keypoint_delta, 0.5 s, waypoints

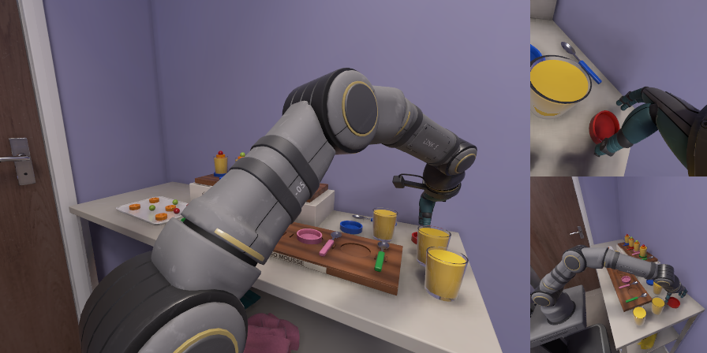R 382 243 548, 0 100 0, 52 0 85, 73, tips 12 -3 105, 20 82 105, 6 82 106. Base. Camera 283, 0 21 98, 100 0 0

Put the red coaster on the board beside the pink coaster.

R503522497506500512493499490t500507501i500496500m500496500
